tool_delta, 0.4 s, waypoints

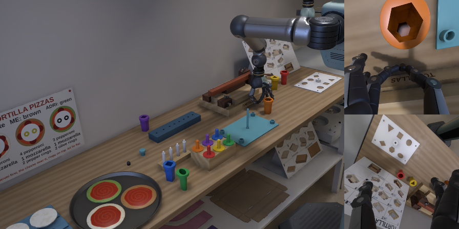R 707 628 2056, 0 100 0, -14 0 -99, 126, tips 0 -76 145, 23 103 129, 0 74 146, -23 102 129. L 397 906 1800, 1 100 1, -90 2 -43, 11, tips 0 17 145, 23 -81 144, 0 -11 146, -23 -80 144. Base. Camera 949, -4 47 88, 100 8 0

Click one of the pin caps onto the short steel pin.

R499500500500500499500t500500500i500500500m500500500r500500500 L499500499500499499489t500491497i500503502m500512495r500502501 B500500500
